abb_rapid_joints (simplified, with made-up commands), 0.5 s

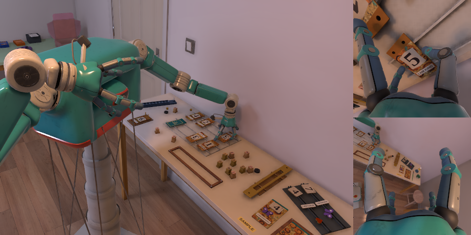R joints 33 72 23 122 -68 74 -80, 377 -285 620, 54 77 -34, 77 -61 -15, 126, tips 0 -73 123, 72 0 123, 0 72 123, -72 0 123. L joints 26 46 -16 54 52 -79 -33, 448 548 27, 0 -2 -100, -91 41 -1, 53, tips 0 34 123, 94 0 111, 0 -32 122, -95 0 109. Torso joints 581. Base. Camera 728 -792 898, -35 79 -50, 90 43 5
T_ROB_R: MoveAbsJ [33.3,71.6,23.5,122.1,-67.9,73.5,-79.9], v10, fine, tool0;
T_ROB_R: g_MoveTo 126.1;
T_ROB_R: Set_thumb [0.0,-72.6,123.2];
T_ROB_R: Set_index [72.4,0.0,123.3];
T_ROB_R: Set_middle [0.0,72.4,123.3];
T_ROB_R: Set_ring [-72.4,0.0,123.3];
T_ROB_L: MoveAbsJ [25.6,45.7,-15.9,54.1,51.7,-79.0,-33.1], v10, fine, tool0;
T_ROB_L: g_MoveTo 53.1;
T_ROB_L: Set_thumb [0.0,34.4,122.6];
T_ROB_L: Set_index [94.0,0.0,110.6];
T_ROB_L: Set_middle [0.0,-32.1,122.2];
T_ROB_L: Set_ring [-95.0,0.0,109.4];
Set_torso [580.9];
Set_base [0.0,0.0,0.0];

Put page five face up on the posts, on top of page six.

T_ROB_L: MoveAbsJ [25.7,45.3,-16.1,53.2,51.4,-78.2,-33.4], v10, fine, tool0;
T_ROB_L: g_MoveTo 50.9;
T_ROB_L: Set_thumb [0.0,31.5,123.6];
T_ROB_L: Set_index [96.2,0.0,108.3];
T_ROB_L: Set_middle [0.0,-31.7,123.4];
T_ROB_L: Set_ring [-96.2,0.0,108.4];
Set_base [0.2,0.0,0.0];
